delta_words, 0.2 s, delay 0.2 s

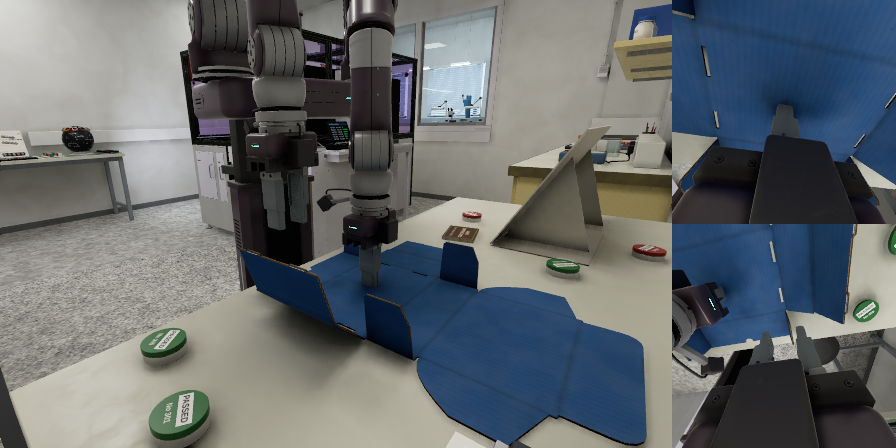R -75 135 501, 1 100 0, -64 0 -77, 34. L 56 268 567, 0 100 1, -64 1 -77, 0. Base. Camera 283, 0 28 96, 100 2 0

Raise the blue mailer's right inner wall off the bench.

R left 49 down 79 away 33 tipaway 0 close 8 L left 1 up 4 tipaway 0 B500500500
